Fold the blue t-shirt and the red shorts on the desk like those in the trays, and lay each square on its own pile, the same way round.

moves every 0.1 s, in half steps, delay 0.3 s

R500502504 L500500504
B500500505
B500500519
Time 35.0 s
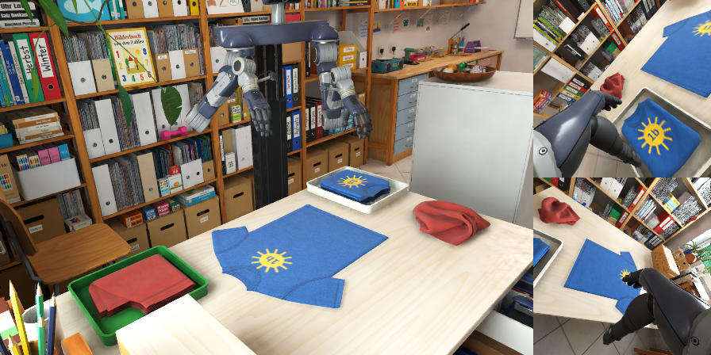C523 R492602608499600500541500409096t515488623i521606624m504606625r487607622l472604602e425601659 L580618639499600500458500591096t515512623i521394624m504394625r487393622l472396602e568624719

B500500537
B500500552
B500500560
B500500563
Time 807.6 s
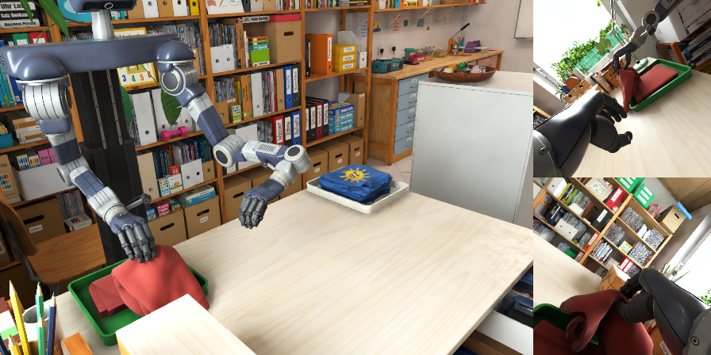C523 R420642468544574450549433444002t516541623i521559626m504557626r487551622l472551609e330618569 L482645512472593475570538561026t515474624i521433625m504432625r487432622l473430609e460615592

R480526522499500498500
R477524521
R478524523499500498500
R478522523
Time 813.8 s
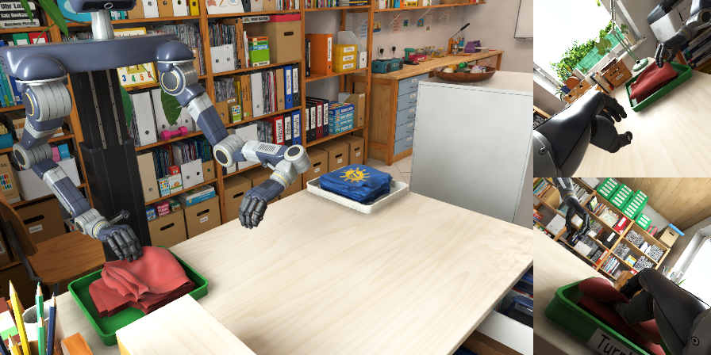C523 R397665505559565451550424459002t516541623i520559626m504557626r487550622l472551609e300603571 L482645512472593475570537561026t515474624i521433625m504432625r487432622l473430609e460615592

R489510497500508500500
R492508498
hold
Rr500498499
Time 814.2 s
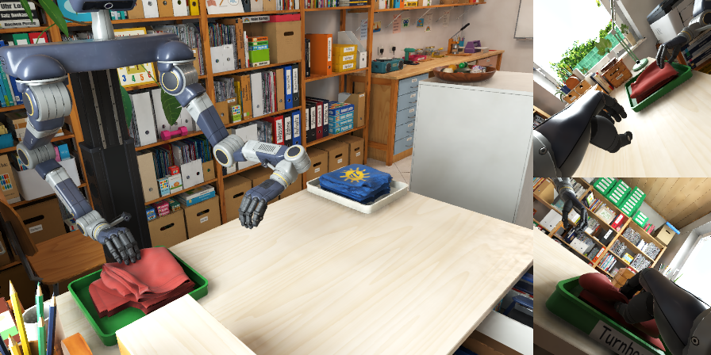C523 R395667504556564448547423456002t516541623i520559626m504557626r487551622l472551609e302604572 L482645512472593475570537561026t515474624i521433625m504432625r487432622l473430609e460615592

hold
Rt503527487r500499499
R497500499t501515493i500489495m500497497r500507501l498507502
R499498498t499490501i500508499m500511499r500516501l498518502
R502498499t499472502i500517500m500523500r500525500l499527501
R502496499t499470502i500522500m501520500r501520499
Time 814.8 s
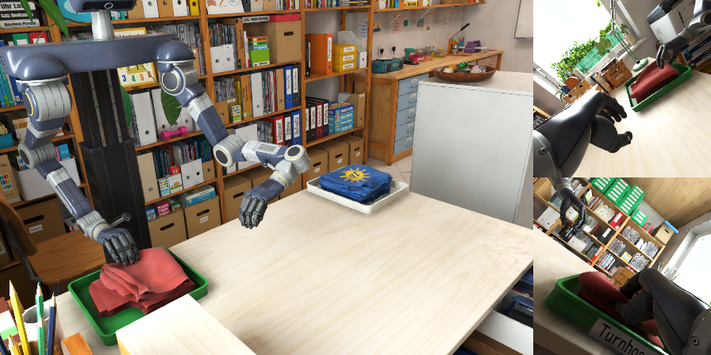C523 R395668504556564447547423456002t516541623i521559626m504557626r487551622l472551609e302604573 L482645512472593475570538561026t515474624i521433625m504432625r487432622l473430609e460615592

R500498500t499471500m501514499r501510499l500514498
R498502501t499473499i500507499r500508499l502507498
R499502503t499474499m500502500
R499504503t499476499
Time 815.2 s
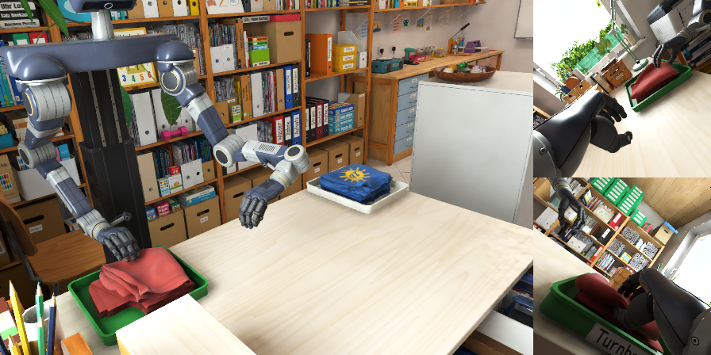C523 R395666503556564447546423456027t515530624i521571626m504573626r487571623l470574611e302603573 L482645512472593475570537561026t515474624i521433625m504432625r487432622l473430609e460615592

R497506504t500479499
R497508504t500481499
R499506503t500482499
R499506503
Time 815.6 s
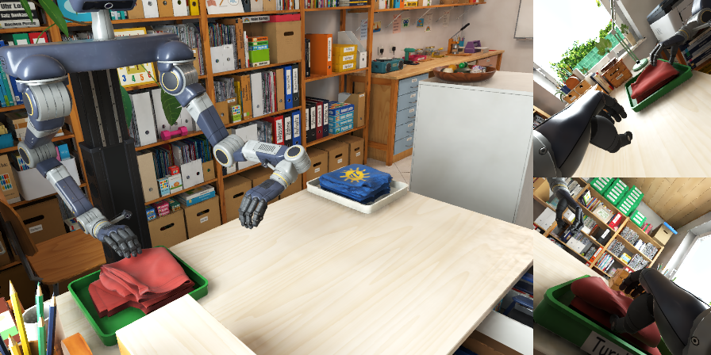C523 R396664503556564447546423456051t515516623i521582625m504582625r487582622l472584609e302603573 L482645512472593475570538561026t515474624i521433625m504432625r487432622l473430609e460615592

R498506501t501485499
R498504501t501487499
R499504503t501489499
R499504503t501493499
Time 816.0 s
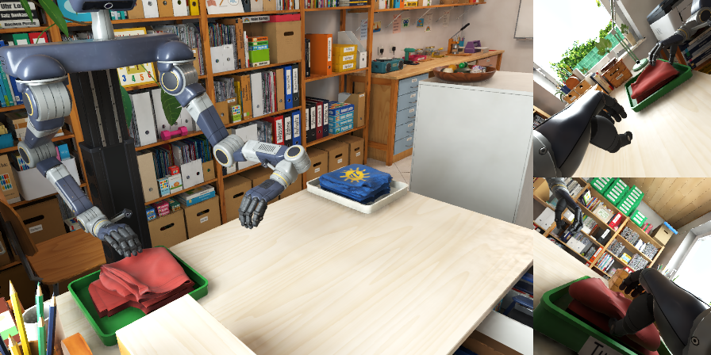C523 R397663502556564447546423456057t515509623i521582625m504582625r487582622l472584609e302603574 L482645512472593475570538561026t515474624i521433625m504432625r487432622l473430609e460615592

R499504503t501496499
Rt501497499
Rt501498499
hold
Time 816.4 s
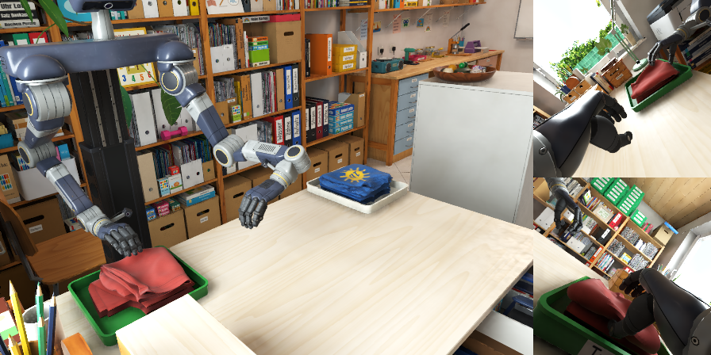C523 R397662502556564447546423456060t515506623i521582625m504582625r487582621l472584609e302603574 L482645512472593475570537561026t515474624i521433625m504432625r487432622l473430609e460615592

Rt500499500
hold
Rt500500501
Rt500500501
Rt500501500
R492502506t500501500
R486502512t500502500
R477500521t500502502
R471496527t500502502
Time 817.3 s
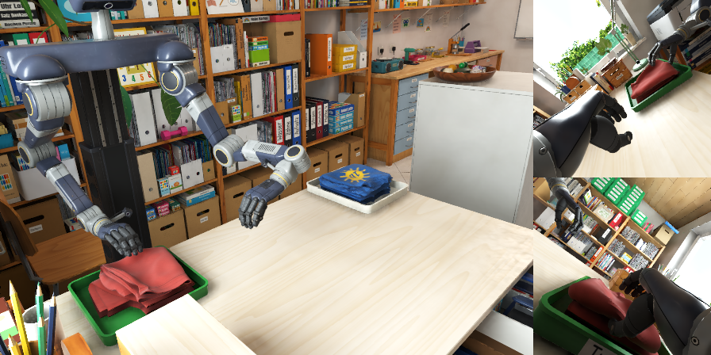C523 R397662502555565447547424455058t515508623i521582625m504582625r487582621l472584609e302602574 L482645512472593475570537561026t515474624i521433625m504432625r487432622l473430609e460615592

R469484528501500502500
R472474524504500503500
R476464515506500506500
R483458502510498510500
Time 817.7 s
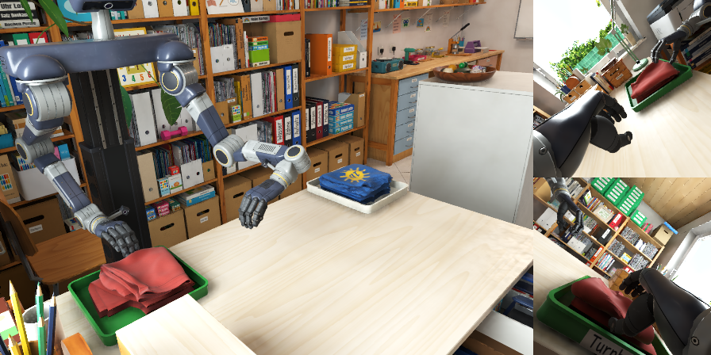C523 R393662506556564447547424456056t515511624i521582625m504582625r487582621l472584609e300599576 L482645512472593475570537561026t515474624i521433625m504432625r487432622l473430609e460615592

R491456484514494513500
R496456471516492517500
R497458461515488519500
R499462455516486521500
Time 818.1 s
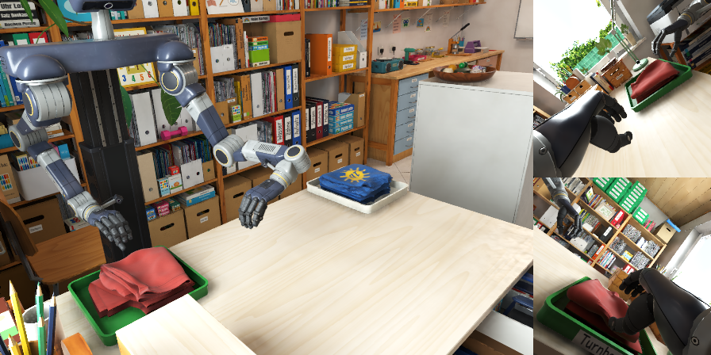C523 R389655509553568450550427453055t515511624i521582625m504582625r487582621l472584609e294589579 L482645512472593475570538561026t515474624i521433625m504432625r487432622l473430609e460615592

R500468454516486521500
R499474455515486519500
R500478457512488518500
R501480456510488519500
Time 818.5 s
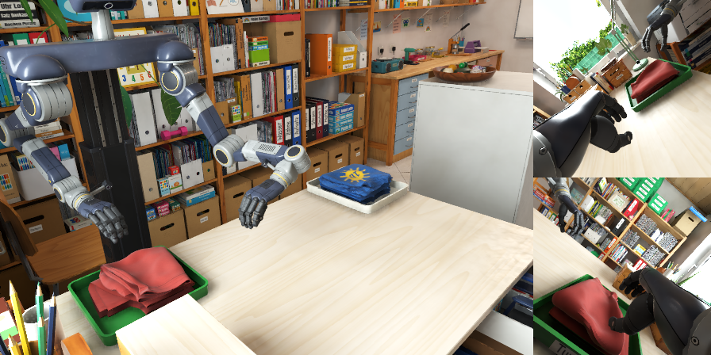C523 R388645501545582465564443449055t515511624i521582625m504582625r487582621l472584609e287585573 L482645512472593475570538561026t515474624i521433625m504432625r487432622l473430609e460615592

R503482455510486519500
R504482452509486518500
R505486450508486519500
R507488449507486517500e534542359
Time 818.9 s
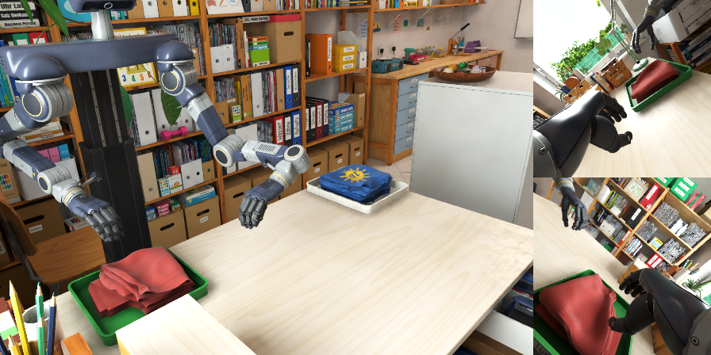C523 R388640492537590477575456451055t515511624i521582625m504582625r487582621l472584609e280589554 L482645512472593475570537561026t515474624i521433625m504432625r487432622l473430609e460615592

R508490451506486515500e545544381
R506492456505486513500e552544402
R504496466504490512500e550538419
R501498477502492508500e545530432
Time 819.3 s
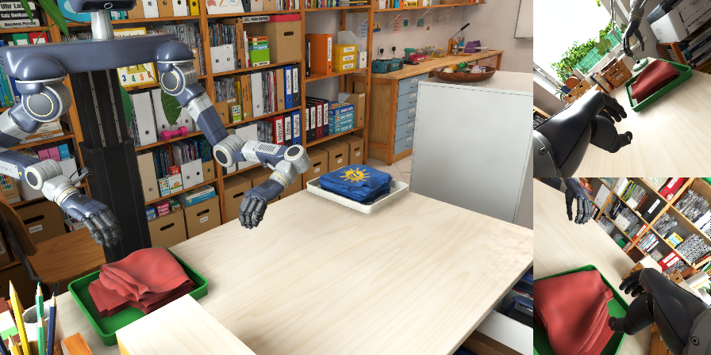C523 R390636480525596489587473458055t515511624i521582625m504582625r487582621l472584609e279592528 L482645512472593475570537561026t515474624i521433625m504432625r487432622l473430609e460615592

R498500488
hold
R494504501498500501500
hold
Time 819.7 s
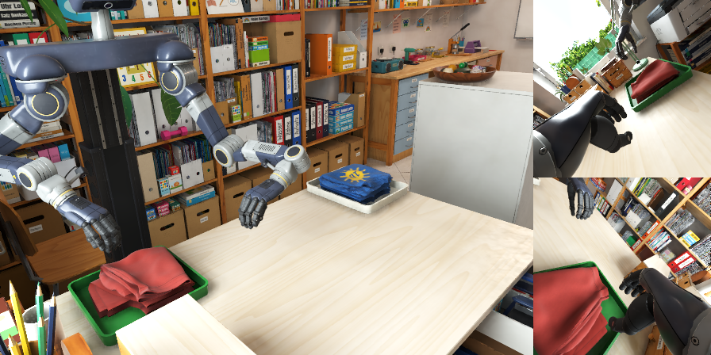C523 R392634472517598495592482465055t515511624i521582625m504582625r487582621l472584609e284597517 L482645512472593475570537561026t515474624i521433625m504432625r487432622l473430609e460615592

hold
Re533534482
Re548558501
Re560568511
R493504504e566566512
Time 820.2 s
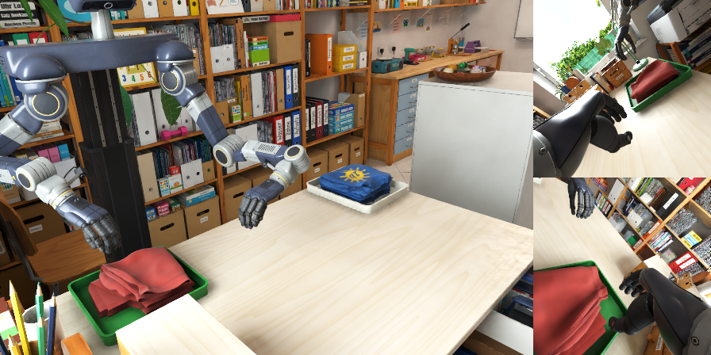C523 R392634471517598494592482465055t515511624i521582625m504582625r487582621l472584609e285597516 L482645512472593475570537561026t515474624i521433625m504432625r487432622l473430609e460615592

R491504505e567562511
R491504505e572558511
Re577556509
Re582552508
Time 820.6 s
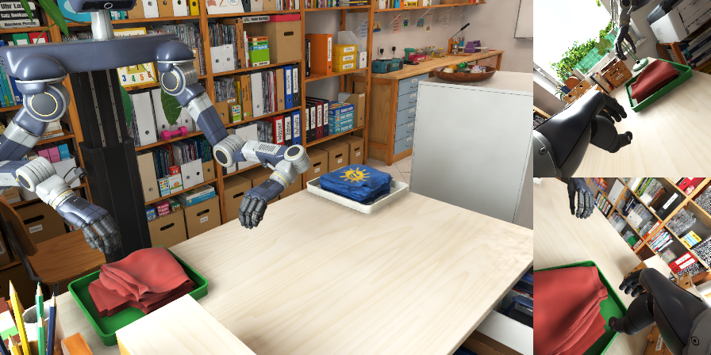C523 R392634471517598494592482465055t515511624i521582625m504582625r487582621l472584609e292608525 L482645512472593475570537561026t515474624i521433625m504432625r487432622l473430609e460615592

R494504506e586548508
Re582542506
R494504506498500501500
hold
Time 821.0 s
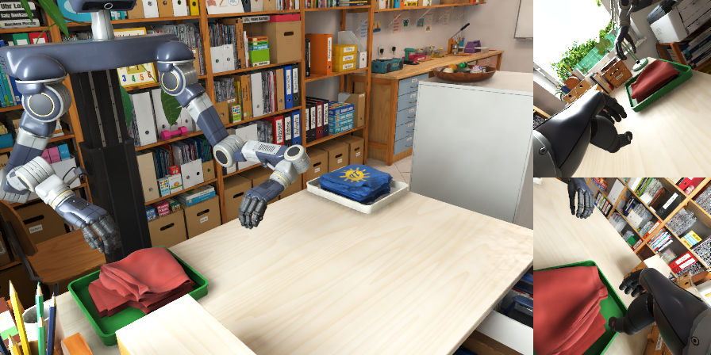C523 R392634471517598494592482465055t515511624i521582625m504582625r487582621l472584609e304617534 L482645512472593475570537561026t515474624i521433625m504432625r487432622l473430609e460615592

hold
Rt500499500i500501500m500501500r500501500l500501500
R492508506496504497500t500498500i500502500m500503500r500503500l500503500e528514494
R492514511494508494500e515506508
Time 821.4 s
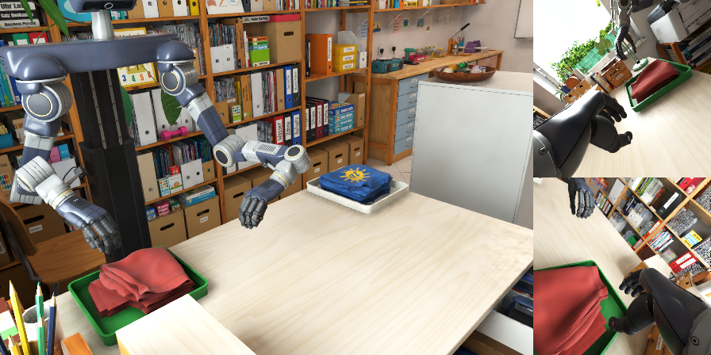C523 R392634471516599495592483465055t515511624i521582625m504582625r487582621l472584609e310620537 L482645512472593475570537561026t515474624i521433625m504432625r487432622l473430609e460615592

R489522517493512490500e491494521
R487526523491516487500e477484528
R487530527491518484500e474478532
R487532530491520482500
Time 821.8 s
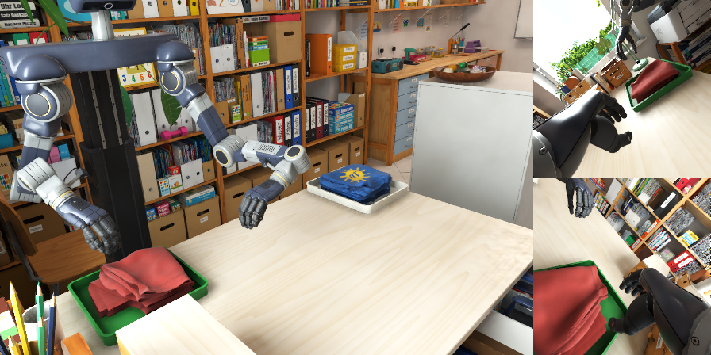C523 R392635472518598494591481463058t515510624i521583625m504583625r487584622l472586609e307619540 L482645512472593475570537561026t515474624i521433625m504432625r487432622l473430609e460615592

R485532531489520483500
R484532534490520485500
R483532536490522485500
R481532540487522484500
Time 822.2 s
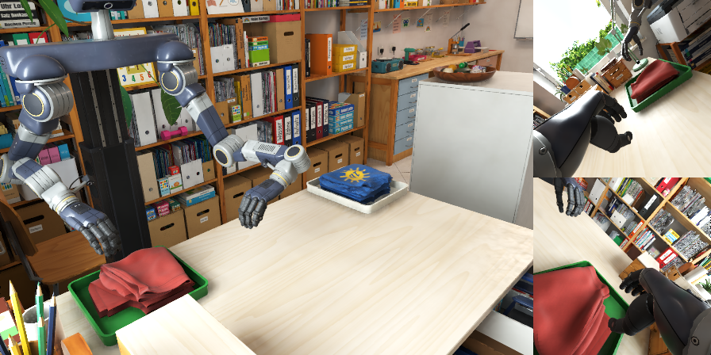C523 R390641477527595484582469452059t515510624i521584625m504584625r487585621l472587609e295608552 L482645512472593475570537561026t515474624i521433625m504432625r487432622l473430609e460615592

R477530546485524485500
R476528552485526485500
R477528551487526484500
R479530545486524487500
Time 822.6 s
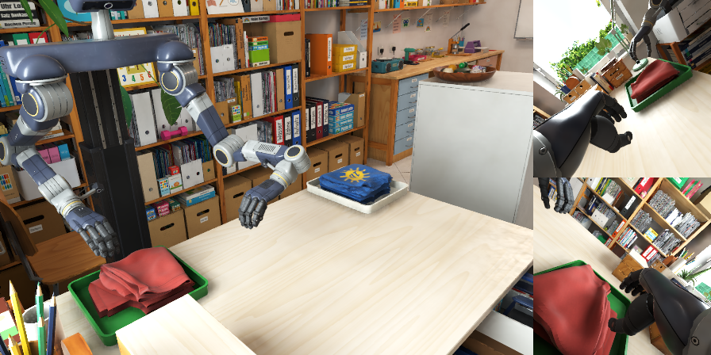C523 R387647484534590472569456443059t515510624i521584625m504584625r487585621l472587609e291598566 L482645512472593475570537561026t515474624i521433625m504432625r487432622l473430609e460615592

R482534535487518489500
R487536523490512490500
R494540510492506493500
R498542501493502495500
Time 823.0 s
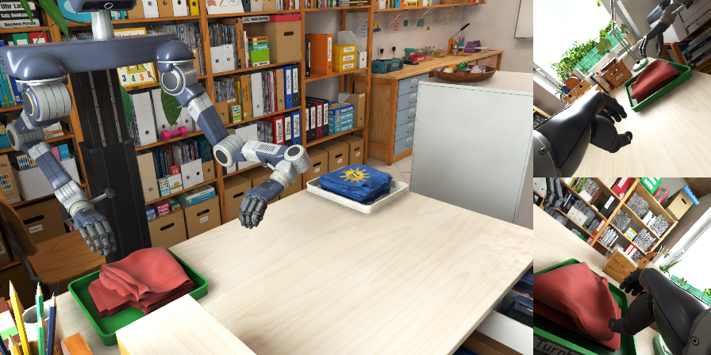C523 R383653494536582456553443437059t515510624i521584625m504584625r487585621l472587609e294589579 L482645512472593475570537561026t515474624i521433625m504432625r487432622l473430609e460615592

R503538496
R502528495499500498500
R501516497
hold
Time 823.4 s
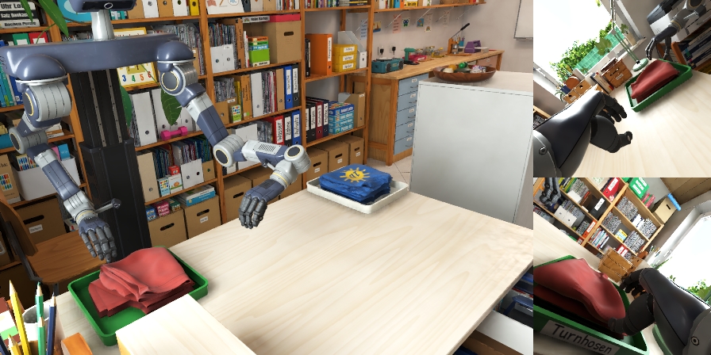C523 R382659496537577449546437438059t515510624i521584625m504584625r487585621l472587609e296593577 L482645512472593475570537561026t515474624i521433625m504432625r487432622l473430609e460615592

hold
hold
hold
hold
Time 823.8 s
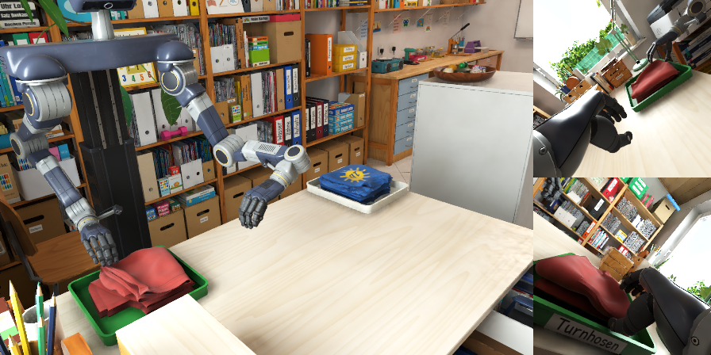C523 R382664495538576448545435439059t515510624i521584625m504584625r487585621l472587609e296596575 L482645512472593475570537561026t515474624i521433625m504432625r487432622l473430609e460615592

R497504504
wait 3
R498504501t500505500i500495500m500495500r500495500l500495500
hold
R498506501t500505500i500495500m500495500r500495500l500495500
R498506501t500504500i500495500m500495500r500495500l500495500
R500506500t500504500i500495500m500495500r500495500l500495500
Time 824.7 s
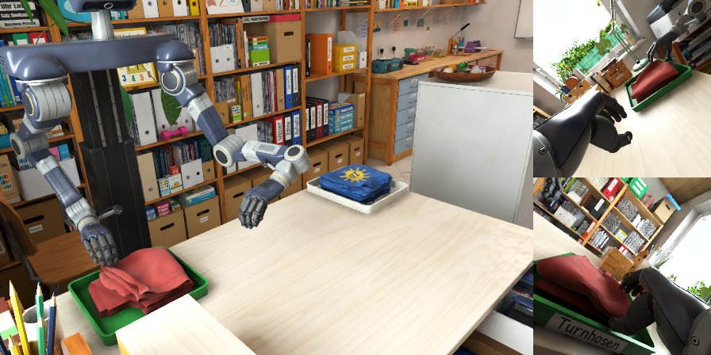C523 R382664495538576448545435439054t515512624i521581625m504582625r487582622l472584609e297596575 L482645512472593475570537561026t515474624i521433625m504432625r487432622l473430609e460615592

Rt500504500i500495500m500495500r500495500l500495500
R498504501t500504500i500495500m500495500r500495500l500495500
R498506501t500504500i500495500m500495500r500495500l500495500
R500506500t500504500i500495500m500495500r500495500l500495500
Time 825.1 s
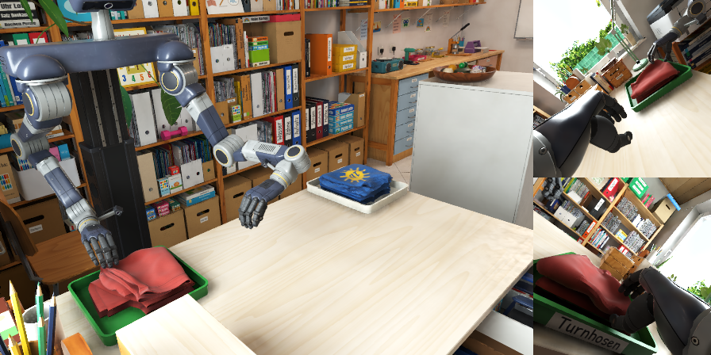C523 R383665495538576448545435439043t515517624i521575625m504576625r487576622l472577609e297597575 L482645512472593475570537561026t515474624i521433625m504432625r487432622l473430609e460615592

R500506500t500505500i500495500m500495500r500495500l500495500
R500506500t500505500i500495500m500495500r500495500l500495500
R500508500t500505500i500495500m500495500r500495500l500495500
R501508497t500506500i500495500m500495500r500495500l500495500
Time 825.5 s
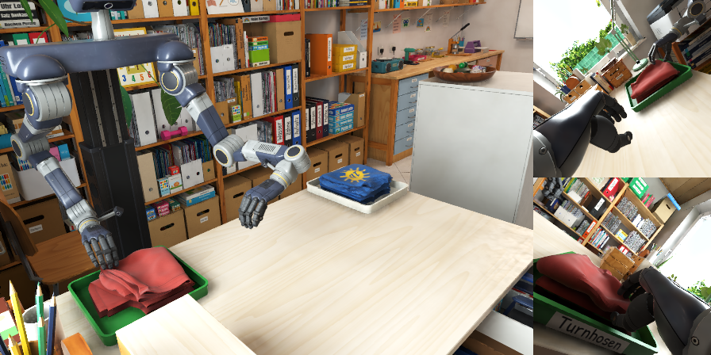C523 R383665495538576448545436439033t515521625i521569625m504569625r487570622l472571609e297597575 L482645512472593475570537561026t515474624i521433625m504432625r487432622l473430609e460615592

Rt500506500i500495500m500495500r500495500l500494500
R500508500t501506500i500495500m500495500r500495500l501494500
R500508500t501506500i500495500m500494500r500495500l501494500
R500508500t501507500i500495500m500494500r500495500l500494500
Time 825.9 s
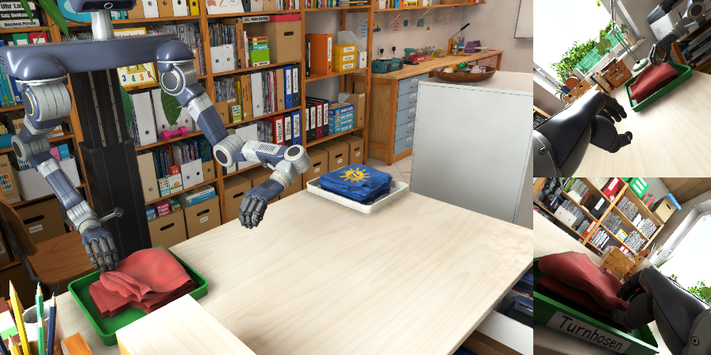C523 R383666494538576448545436439021t514526625i521562625m504563626r487564622l472565609e298598574 L482645512472593475570537561026t515474624i521433625m504432625r487432622l473430609e460615592

R499508498t500507499i500494500m500493499r500495500l500495500
R501510497t500508500i500494500m500492499r500494500l500495500
R501512497t500503499i500493499m500494498r500494500l500494500
R501514497i500491498m500497498r500494499l500494500
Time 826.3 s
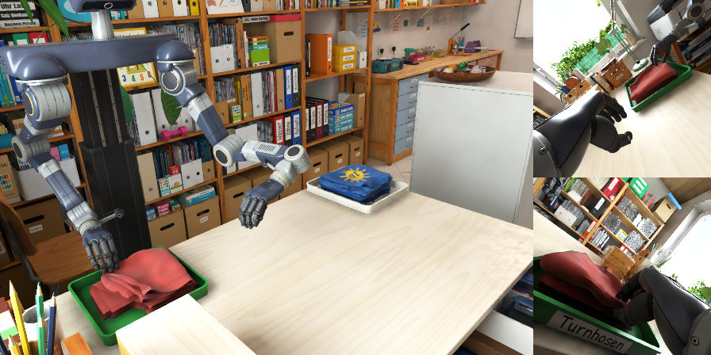C523 R384667494538576448545435439011t515531625i521557626m504559627r487558622l472557609e298599574 L482645512472593475570537561026t515474624i521433625m504432625r487432622l473430609e460615592

Rt501510497i500493498m500493497r501493499
R497514499t502523493i499488495m500490496
Rt504534487i498482492m501488495
Rt504536484i497480491m501488494
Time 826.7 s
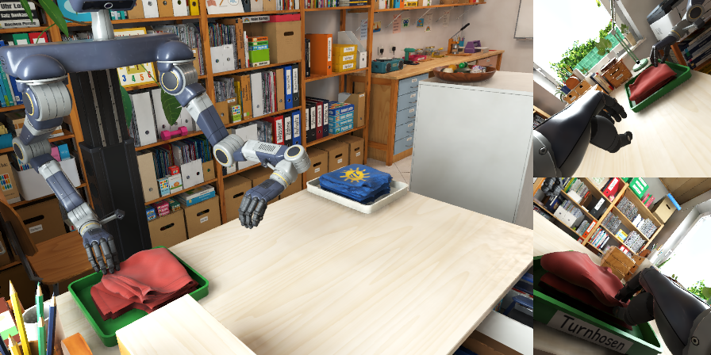C523 R384667493539576448545435439008t514532625i522554627m504558627r487552622l472550610e298600574 L482645512472593475570538561026t515474624i521433625m504432625r487432622l473430609e460615592

R498512501
Ri498477490m500487493r501493497
Ri495478490
hold
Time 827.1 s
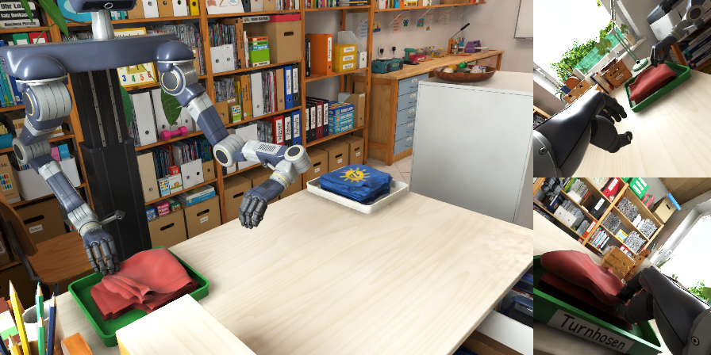C523 R384667493539576448545435439004t516537625i523556627m504557627r487551623l472549609e299600573 L482645512472593475570538561026t515474624i521433625m504432625r487432622l473430609e460615592

Rm502487494
Rt504533484
R495506503
R495500503500500500500
R496494500
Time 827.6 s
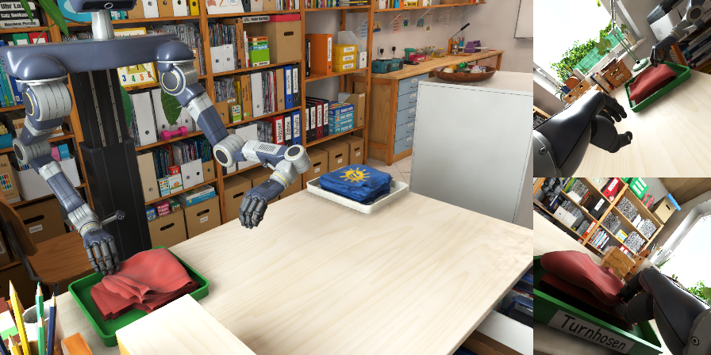C523 R385667493539576447545435439004t515537624i521556627m503556627r487548622l472549609e299600573 L482645512472593475570538561026t515474624i521433625m504432625r487432622l473430609e460615592

R496486500499500498500i498477490
R494484501497498499500r501496498
R493486499496498497500t504533484
R491488496496498497500
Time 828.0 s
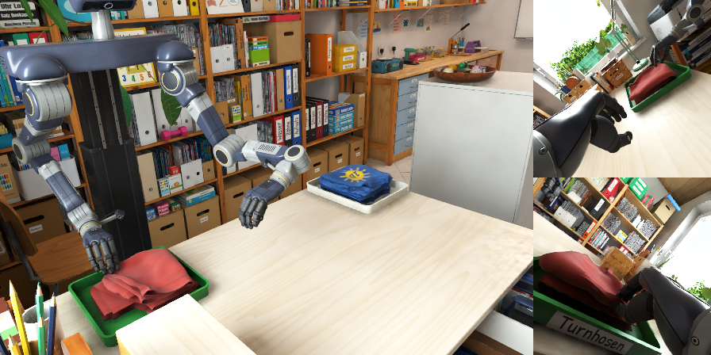C523 R384666493539576447545435439003t515537624i521556627m504556627r487547622l472549609e298599573 L482645512472593475570537561026t515474624i521433625m504432625r487432622l473430609e460615592

R489492492496496497500
R484498488496492497500
R482500483496490497500
R482500483499492498500
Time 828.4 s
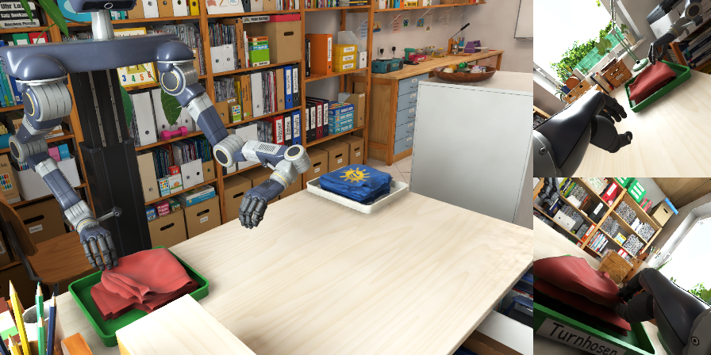C523 R383663492541574447545433441003t516538624i522556627m504556627r488546621l472549609e296598573 L482645512472593475570537561026t515474624i521433625m504432625r487432622l473430609e460615592

R483500486499494498500
R490504494496496497500
R496510500
R499518503
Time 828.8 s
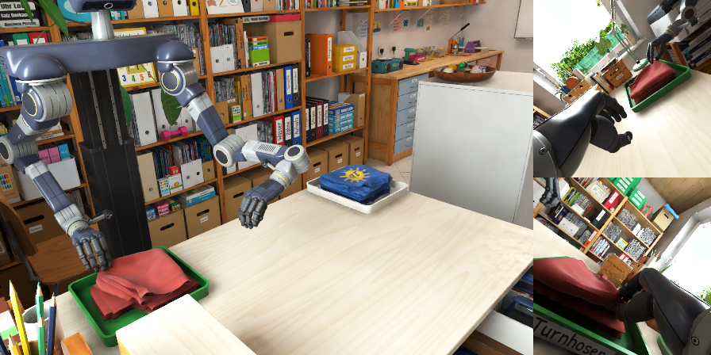C523 R381662488545572448548431446003t516538624i522556627m504556627r488546621l472549609e291597566 L482645512472593475570537561026t515474624i521433625m504432625r487432622l473430609e460615592

R500524504497500499500
R502522504
R501518502
R499512503
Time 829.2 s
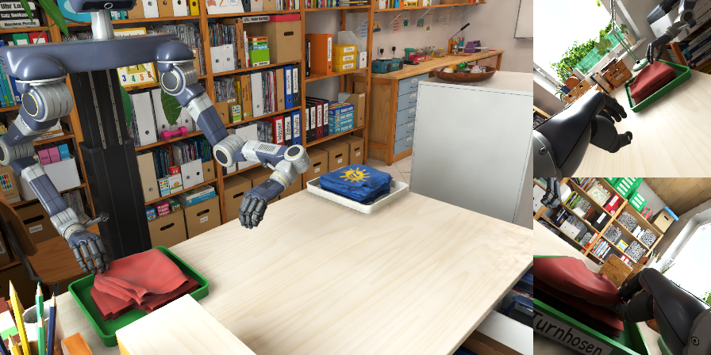C523 R380663488547571448548430448003t516538624i522556627m504556627r488546621l472549609e290598564 L482645512472593475570537561026t515474624i521433625m504432625r487432622l473430609e460615592

hold
hold
hold
R500500500
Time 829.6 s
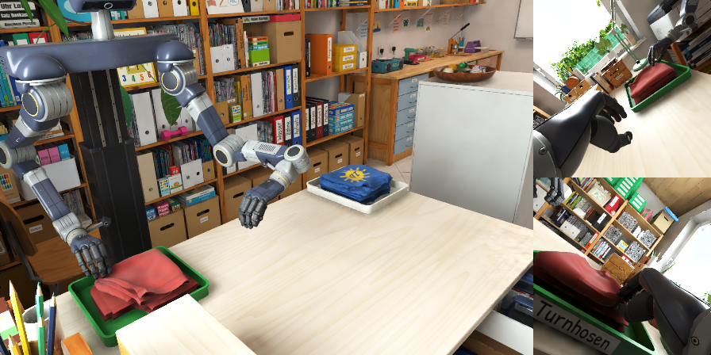C523 R380666488548570447548429448003t516538624i522556627m504556627r488546621l472549609e291600563 L482645512472593475570537561026t515474624i521433625m504432625r487432622l473430609e460615592

R502498499t502522490i498486494m501494496r499506501l498507501
R502498499t500497499i499509500m500511499r499522502l497522502
R502498499t499477500i499523499m500522498r498532501l499530501
R501496497t499472501i499524499m500518499r500530500l502525499
R501496497t499476500i500517498m500514499r501516499
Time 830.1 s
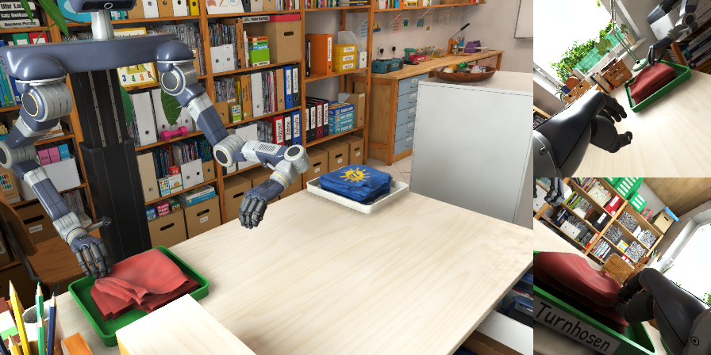C523 R381666488548570447548429448003t516538624i522556627m504557627r488547621l472550610e291600563 L482645512472593475570537561026t515474624i521433625m504432625r487432622l473430609e460615592

R500498500m500507500l502507498
R498500501t500488500l501503499
R500498500t500496500
R501498497t500501500
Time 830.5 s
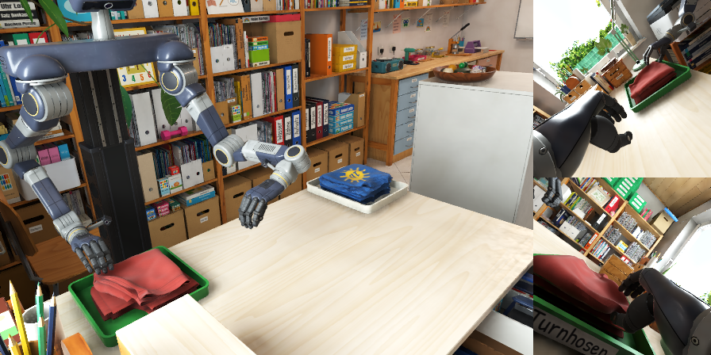C523 R381665487548570447547429448042t515521624i521579626m504577626r486580622l471580611e291600563 L482645512472593475570537561026t515474624i521433625m504432625r487432622l473430609e460615592

R501496497t500503500
R502496499
R502498499i500499500
R502498499
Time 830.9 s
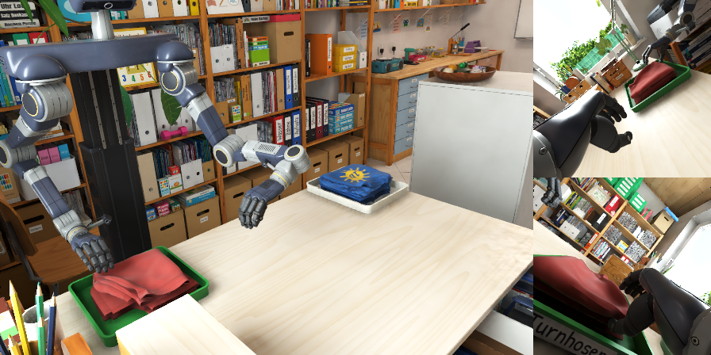C523 R382664486548571447548429448058t515508624i521582625m504582626r487582622l472584609e291600563 L482645512472593475570537561026t515474624i521433625m504432625r487432622l473430609e460615592

R502496499
R500496500
hold
hold
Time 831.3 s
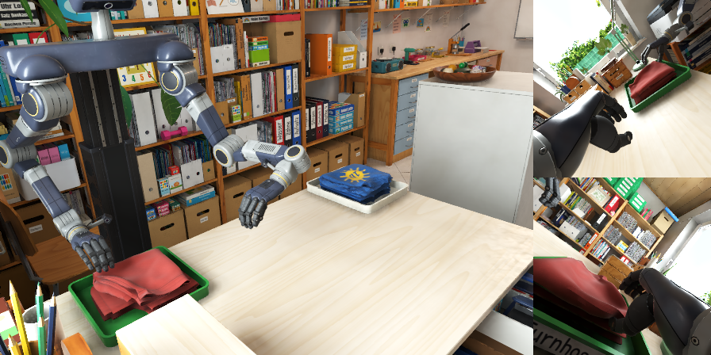C523 R383662485548570447548429448056t515511624i521582625m504582626r487582622l472584609e291600563 L482645512472593475570537561026t515474624i521433625m504432625r487432622l473430609e460615592

hold
R491502509
R484502517
R477500526
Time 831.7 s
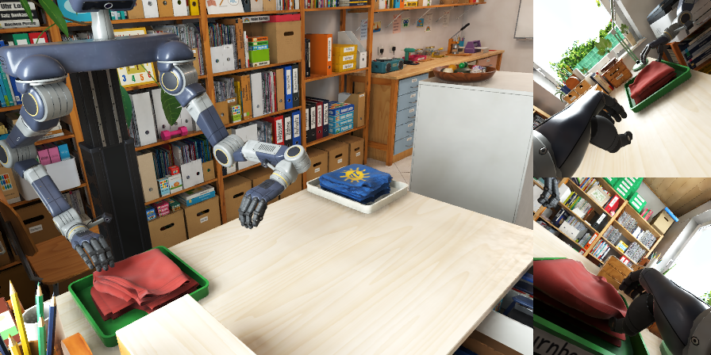C523 R383662485548570447548429448056t515511624i521582625m504582626r487582622l472584609e291600564 L482645512472593475570537561026t515474624i521433625m504432625r487432622l473430609e460615592

R475496529e494494497
R477482526503500501500t500501500e492488502
R484470517505500504500
R492462506508498507500
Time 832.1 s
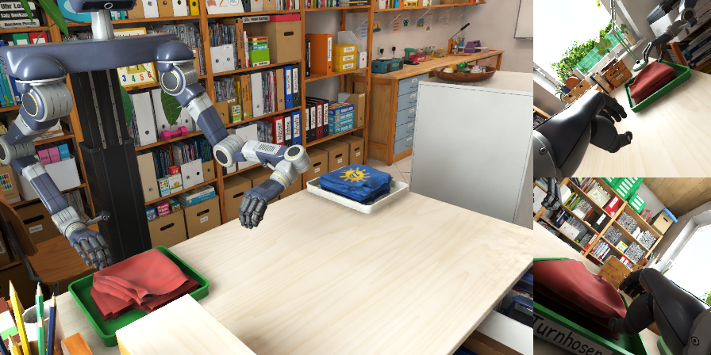C523 R380661489548570447548429448056t515511624i521582625m504582626r487582622l472584609e290597565 L482645512472593475570537561026t515474624i521433625m504432625r487432622l473430609e460615592

R501462497512496510500
R513466482514492513500
R522472470515488515500
R528474463516484517500
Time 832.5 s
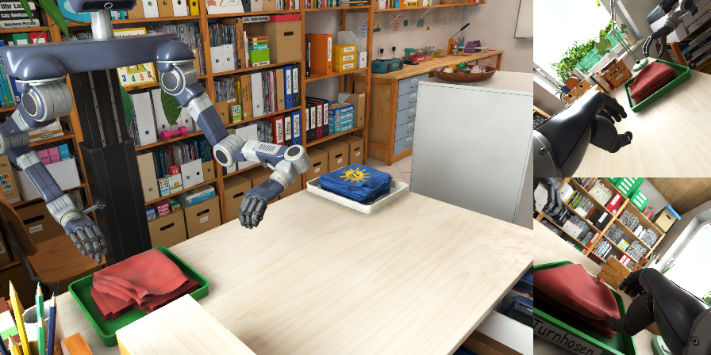C523 R377654492545575451551434445055t515512624i521581625m504582626r487582622l472584609e286589568 L482645512472593475570537561026t515474624i521433625m504432625r487432622l473430609e460615592

R528476460514484517500
R523476463514484517500
R521476466514484517500
R518476470511484517500
